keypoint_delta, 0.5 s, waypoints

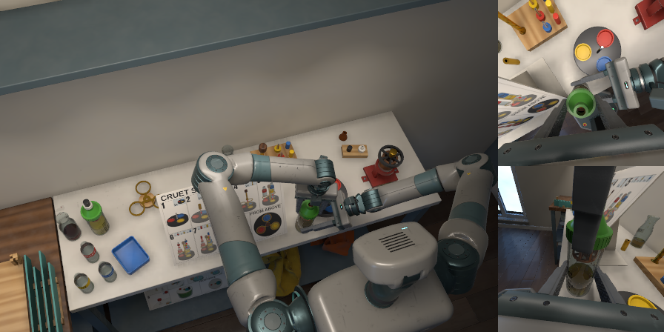R 264 1626 692, -88 46 -12, -14 0 99, 60. L 272 1524 694, 0 100 0, 100 0 -8, 66. Base. Camera 1678, 4 87 49, 100 -4 0

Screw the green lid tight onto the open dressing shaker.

R500501500497499511500498491 L499500499440501435560501565 B500500500
